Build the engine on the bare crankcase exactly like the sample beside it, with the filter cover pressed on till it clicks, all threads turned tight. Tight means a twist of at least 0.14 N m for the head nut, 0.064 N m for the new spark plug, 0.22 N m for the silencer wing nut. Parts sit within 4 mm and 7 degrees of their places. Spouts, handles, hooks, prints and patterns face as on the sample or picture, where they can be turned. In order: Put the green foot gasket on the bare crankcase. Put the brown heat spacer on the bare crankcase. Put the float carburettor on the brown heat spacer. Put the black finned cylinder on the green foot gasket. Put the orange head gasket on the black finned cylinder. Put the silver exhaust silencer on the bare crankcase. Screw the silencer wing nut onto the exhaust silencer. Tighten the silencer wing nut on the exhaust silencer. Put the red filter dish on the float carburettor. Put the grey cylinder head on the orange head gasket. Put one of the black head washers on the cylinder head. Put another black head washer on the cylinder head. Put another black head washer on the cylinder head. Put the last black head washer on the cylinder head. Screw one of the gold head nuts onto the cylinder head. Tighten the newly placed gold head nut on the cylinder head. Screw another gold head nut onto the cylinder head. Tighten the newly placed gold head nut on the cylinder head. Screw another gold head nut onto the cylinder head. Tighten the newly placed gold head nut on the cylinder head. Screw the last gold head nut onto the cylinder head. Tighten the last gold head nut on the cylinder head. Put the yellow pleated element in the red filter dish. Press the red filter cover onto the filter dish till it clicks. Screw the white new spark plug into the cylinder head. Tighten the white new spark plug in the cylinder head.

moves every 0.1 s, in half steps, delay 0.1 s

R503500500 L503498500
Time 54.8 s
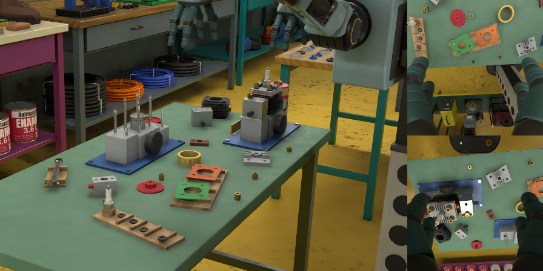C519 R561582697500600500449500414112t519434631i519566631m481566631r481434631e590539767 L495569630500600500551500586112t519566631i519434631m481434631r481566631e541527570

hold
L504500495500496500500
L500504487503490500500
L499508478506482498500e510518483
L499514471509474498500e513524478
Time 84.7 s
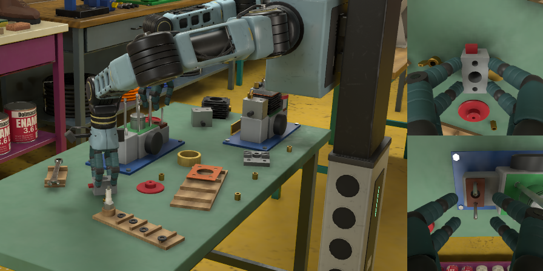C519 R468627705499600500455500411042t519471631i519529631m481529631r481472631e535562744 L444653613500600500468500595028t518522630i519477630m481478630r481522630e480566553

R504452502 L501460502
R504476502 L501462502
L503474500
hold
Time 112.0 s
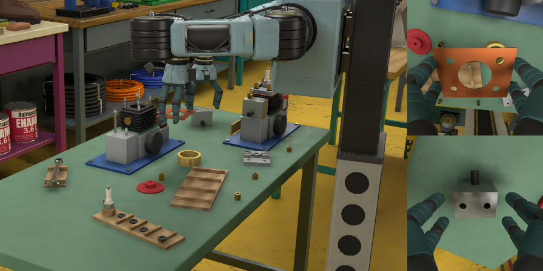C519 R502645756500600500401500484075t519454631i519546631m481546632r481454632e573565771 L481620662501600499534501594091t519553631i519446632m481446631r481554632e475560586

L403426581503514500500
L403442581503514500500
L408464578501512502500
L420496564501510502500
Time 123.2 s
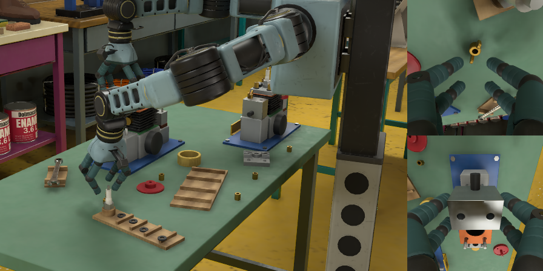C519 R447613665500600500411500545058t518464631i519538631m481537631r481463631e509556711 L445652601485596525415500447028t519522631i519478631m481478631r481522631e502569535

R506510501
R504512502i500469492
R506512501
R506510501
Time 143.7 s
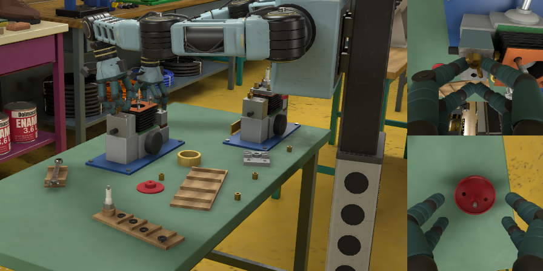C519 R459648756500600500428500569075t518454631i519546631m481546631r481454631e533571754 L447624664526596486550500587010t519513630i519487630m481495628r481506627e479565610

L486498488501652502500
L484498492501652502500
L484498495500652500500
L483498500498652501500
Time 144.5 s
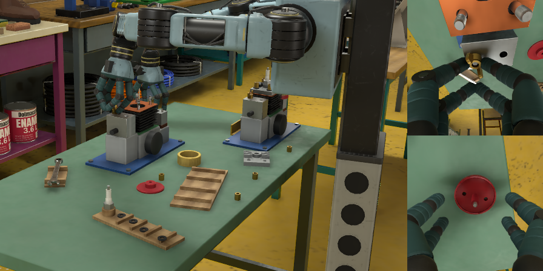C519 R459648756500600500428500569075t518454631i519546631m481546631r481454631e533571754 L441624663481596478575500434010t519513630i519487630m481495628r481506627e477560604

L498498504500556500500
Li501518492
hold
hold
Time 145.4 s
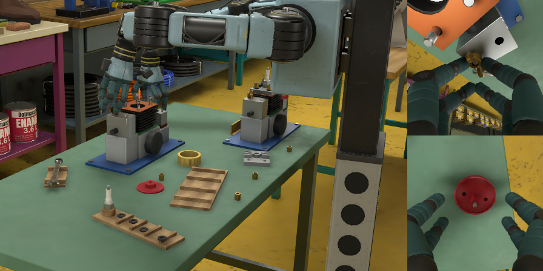C519 R459648756500600500428500569075t518454631i519546631m481546631r481454631e533571754 L440623665473596488539500408012t519514630i519486631m481494628r481506628e476558598

L504472492500452500500t500506500i500494500m500490501r500509501
L506480488500408500500i500494500m500489502r500511502
L510490487500374500500t500504500i500495500m500489502r500510502
L516496488500358500500t500503501r500508502
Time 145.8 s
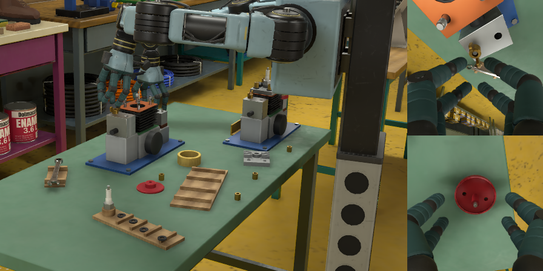C519 R459648756500600500428500569075t518454631i519546631m481546631r481454631e533571754 L440618664476596483558500419022t519519630i519481630m481486629r481513629e476556601

L520498490500354500500m500495501
L521498492500354500500
L522500496500354500500r500502501
L520498500500354500500
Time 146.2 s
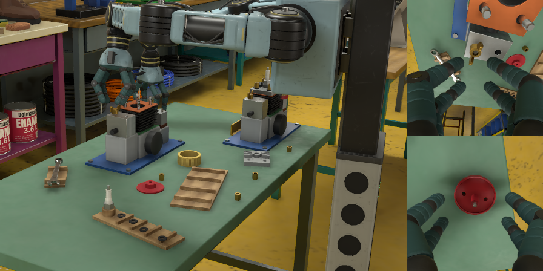C519 R459648756500600500428500569075t518454631i519546631m481546631r481454631e533571754 L443618662500596471600500499028t519522631i519478631m481479631r481521631e479559610

L518500504498354501500
L518500507498354501500
L516500511500354500500
L511500512500354500500
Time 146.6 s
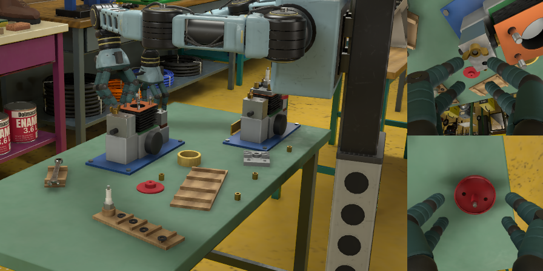C519 R459648756500600500428500569075t518454631i519546631m481546631r481454631e533571754 L447618664522596480567500574028t519522631i519478631m481478631r481522631e479562611

L508498514500354500500
L503498515500352500500
L501498514500352500500
L496498515502352499500
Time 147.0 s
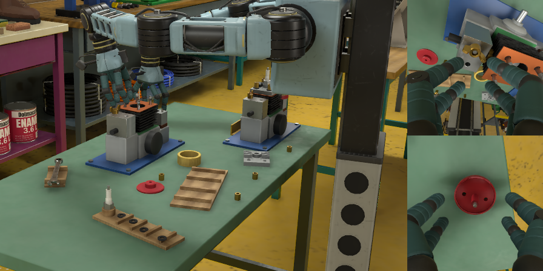C519 R459648756500600500428500569075t518454631i519546631m481546631r481454631e533571754 L448618667529596500499500600028t519522631i519478631m481478631r481522631e477564604

L494498512502354499500
L490498510502354499500
L486498505502354499500e499492438
L487500502502360499500
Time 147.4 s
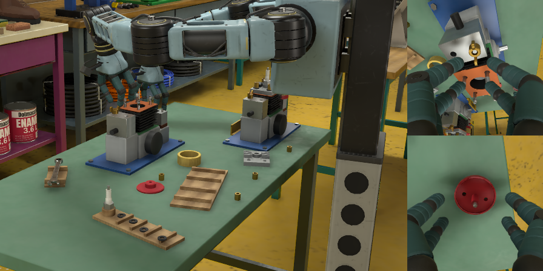C519 R459648756500600500428500569075t518454631i519546631m481546631r481454631e533571754 L446618670518596522424500565028t519522631i519478631m481478631r481522631e476565592

L492514499502400499500
L496528498502446499500
L499534498
L502528499
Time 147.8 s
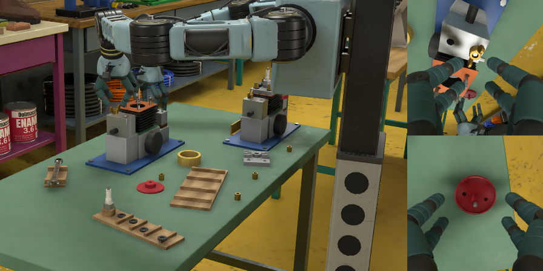C519 R459648756500600500428500569075t518454631i519546631m481546631r481454631e533571754 L444620670502596529400500508028t519522631i519478631m481478631r481522631e476564585

hold
hold
hold
L502500499
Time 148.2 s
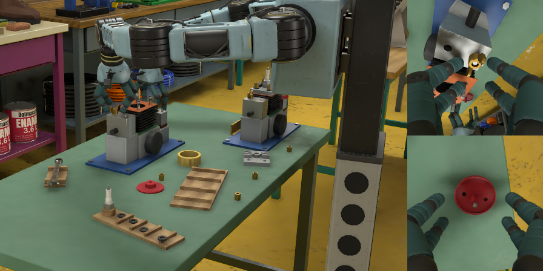C519 R459648756500600500428500569075t518454631i519546631m481546631r481454631e533571754 L444624671502596529400500506028t519522631i519478631m481478631r481522631e476566585

L502500499
hold
L502500499500502500500t500490500i500510501m500510501r500495500
L503498498500506500500
L503498498500508500500t500495500i500504500m500505500r500495500
L503500498500508500500t500499500i500504500m500504500r500495500
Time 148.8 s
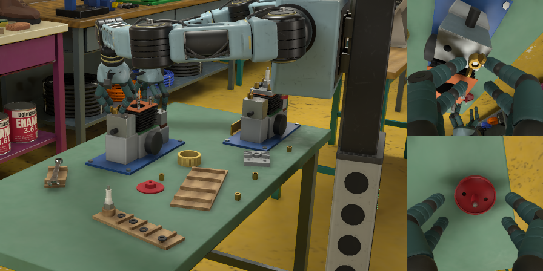C519 R459648756500600500428500569075t518454631i519546631m481546631r481454631e533571754 L444624671502596529400500508014t519515632i519485632m481485632r481518631e476566585

L502500499500506500500i500501500r500495500
L502500499500506500500t500496499i500505499m500505499r500496499
L505500496500530500500t500491497i500512495m500511495r500490496
L510500497500572500500t500487494i500519491m500517491r500485492
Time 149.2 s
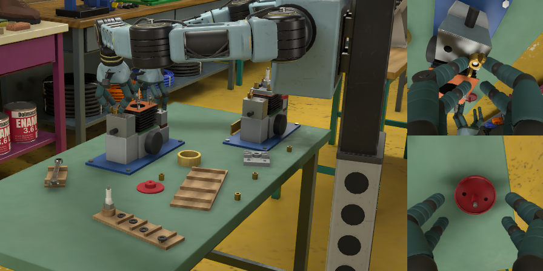C519 R459648756500600500428500569075t518454631i519546631m481546631r481454631e533571754 L444624671504596529401500511014t519515631i519485632m481488631r481514631e476566586

L515500494500610500500i500520491m500516492r500485493
L517500493501632502500t500487495i500520491
L516498488503640500500
L514500485502644499500
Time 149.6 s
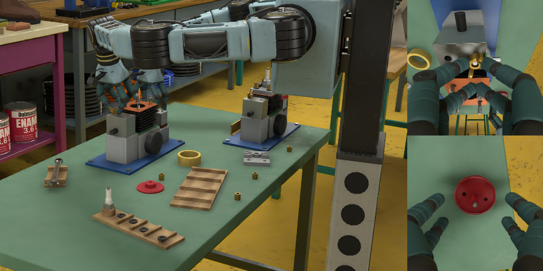C519 R459648756500600500428500569075t518454631i519546631m481546631r481454631e533571754 L446624670519596521425500566010t519513630i519487631m481496627r481508628e476567594

L511500482502644499500
L509500481500644500500
L503500480501644502500
L500500480501644502500
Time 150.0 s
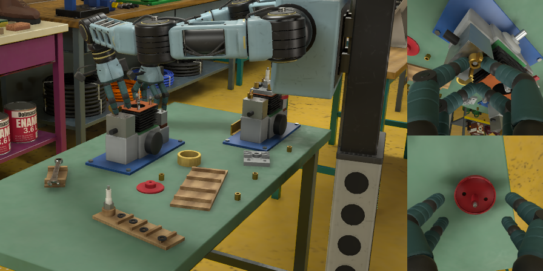C519 R459648756500600500428500569075t518454631i519546631m481546631r481454631e533571754 L448624667529596503488500599010t519513631i519487631m481496628r481508628e477566603

L496500481500644500500
L491500482500644500500
L489500486500644500500
L488500487500644500500
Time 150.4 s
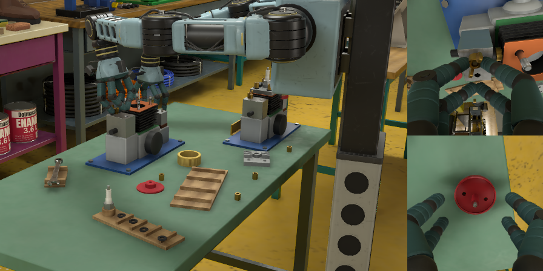C519 R459648756500600500428500569075t518454631i519546631m481546631r481454631e533571754 L446624664520596479573500568010t519513631i519487631m481496628r481508628e480564612

L486500491500644500500
L484500495500644500500
L483500497500644500500
L484500502500644500500
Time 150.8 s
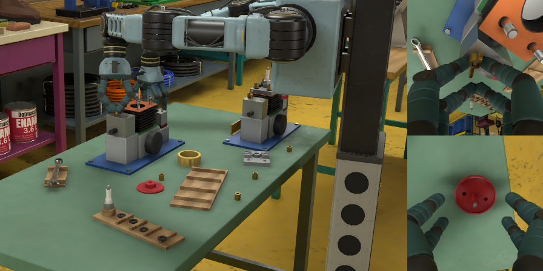C519 R459648756500600500428500569075t518454631i519546631m481546631r481454631e533571754 L444624662501596471600500503010t519513631i519487631m481496628r481508628e479562610

L486500505500642500500
L489500508500642500500
L492500509500618500500
L496500505500574500500
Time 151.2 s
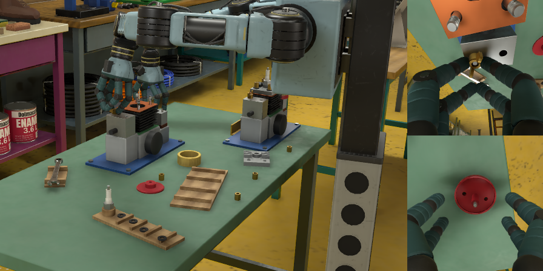C519 R459648756500600500428500569075t518454631i519546631m481546631r481454631e533571754 L440624664477596482562500421010t519513631i519487631m481496628r481508628e476559600

hold
Lt499490496i501517493m500507497r500493497
Lt499489496i501518492m500509496r500491496
Lt499488495i501519491
